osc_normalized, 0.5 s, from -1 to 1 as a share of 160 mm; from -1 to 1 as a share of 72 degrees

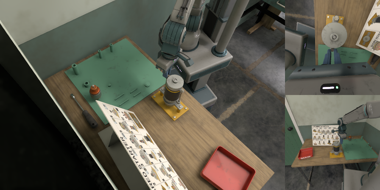R 360 268 185, 0 0 -100, 90 43 0, 9. Camera 701 711 910, -24 -46 -86, -90 44 1

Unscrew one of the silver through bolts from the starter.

[0.001, 0.003, 0.001, 0.000, 0.000, 0.022, 0.56]
